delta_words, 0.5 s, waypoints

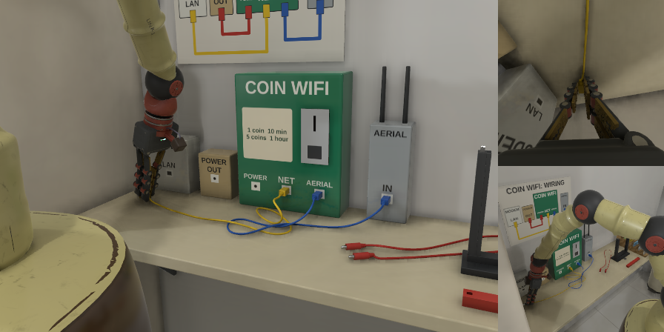R -257 320 1023, -27 94 22, -64 0 -77, 12. Camera 350, -1 25 97, 100 3 0

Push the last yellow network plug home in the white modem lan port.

R right 12 up 54 near 9 tipaway 3 cw 19 tipleft 16 close 12
